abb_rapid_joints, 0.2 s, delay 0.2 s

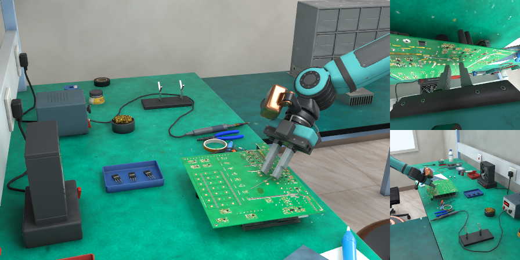R joints 24 -13 135 56 43 -91, 568 -83 72, 62 35 -71, -49 87 0, 20. Camera 1001 706 582, -27 -86 -42, -96 30 1
MoveAbsJ [23.5,-13.0,134.6,56.4,42.8,-90.6], vmax, fine, tool0;
g_MoveTo 20.1;

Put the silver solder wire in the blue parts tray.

MoveAbsJ [23.3,-12.9,135.0,56.5,42.1,-91.0], vmax, fine, tool0;
g_MoveTo 0.2;
